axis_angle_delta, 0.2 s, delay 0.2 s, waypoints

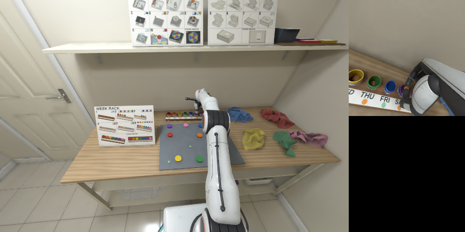R 900 -144 60, 0 0 -100, 95 -33 0, 2, tips 24 48 155, 26 81 157, 9 63 92, -14 60 82, -30 59 74. Base. Camera 29 148 736, 77 -7 -63, -9 -100 0

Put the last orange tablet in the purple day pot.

position: 0.0 0.0 -0.5; rotation: 0.05 -0.74 0.67 0.8; gripper: 0.1; thumb: 0.0 0.4 -0.2; index: 0.0 -0.3 -0.1; middle: 0.0 0.0 0.3; ring: 0.0 -0.1 0.3; little: 0.1 -0.1 0.3
base: 0.0 0.0 0.0
